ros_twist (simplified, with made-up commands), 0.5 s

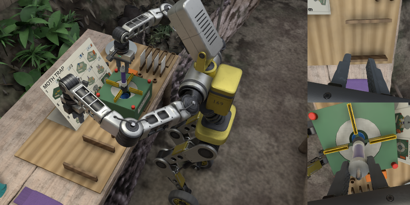R 428 64 273, 0 0 -100, 100 1 0, 31. L 456 420 283, 0 0 -100, -97 25 0, 29. Base. Camera -113 1003 1289, 24 -60 -76, -92 -40 3

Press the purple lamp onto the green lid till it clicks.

right_twist: {linear: {x: -0.001, y: 0.001, z: -0.051}, angular: {x: 0.00, y: 0.00, z: 0.00}}
right_gripper: {position: 0.000}
left_twist: {linear: {x: 0.000, y: 0.000, z: 0.000}, angular: {x: 0.00, y: 0.00, z: 0.00}}
left_gripper: {position: 0.029}
cmd_vel: {linear: {x: 0.000, y: 0.000}, angular: {z: 0.000}}
